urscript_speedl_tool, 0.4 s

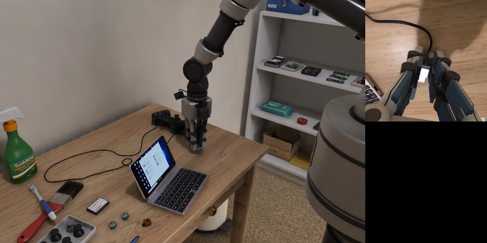R 51 566 910, 0 100 0, 86 0 50, 16. Camera 1362, 1 48 88, 100 -1 0

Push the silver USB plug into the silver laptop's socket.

speedl(in_tool([-0.059, -0.034, 0.001, 0.01, -0.01, 1.11]), a=5)
rq_move(235)
